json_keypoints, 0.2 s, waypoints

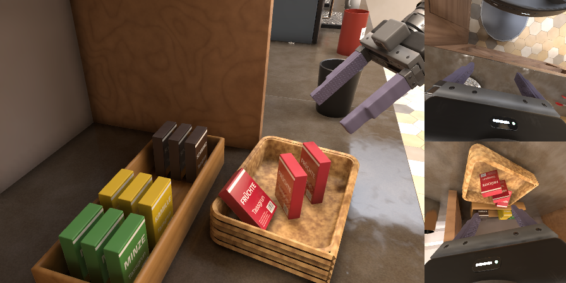R 51 -604 167, 36 -63 -69, 87 50 0, 85. L 389 -29 228, 0 0 -100, 0 100 0, 110. Camera 563 -631 398, -81 -27 -52, -31 95 0
{"right": {"points": [7.8, -528.0, 249.4, 5.7, -629.9, 167.2, 96.4, -577.5, 166.7]}, "left": {"points": [389.4, -29.4, 347.6, 389.5, 35.9, 227.7, 389.5, -94.1, 227.4]}}

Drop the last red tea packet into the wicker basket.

{"right": {"points": [11.5, -533.4, 278.8, 6.8, -629.7, 190.2, 97.5, -577.3, 190.4]}, "left": {"points": [389.9, -29.7, 347.6, 389.8, 35.4, 227.7, 389.8, -94.6, 227.5]}}
